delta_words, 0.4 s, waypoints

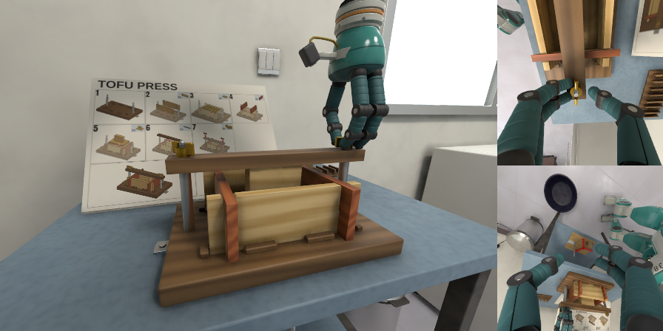R 346 1 -5, -20 97 16, -70 -3 -71, 44, tips 0 -31 145, 12 30 146, -12 30 146. L 154 32 311, 1 100 1, -14 -1 99, 23, tips 0 21 145, 12 -19 147, -12 -20 146. Base. Head 44 14. Camera 179, 0 25 97, 100 0 0

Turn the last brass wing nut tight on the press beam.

R right 0 open 1t500500500i500499500m500500500 L right 0 tipaway 0 close 11t500494500i500508500m500501500 E500500
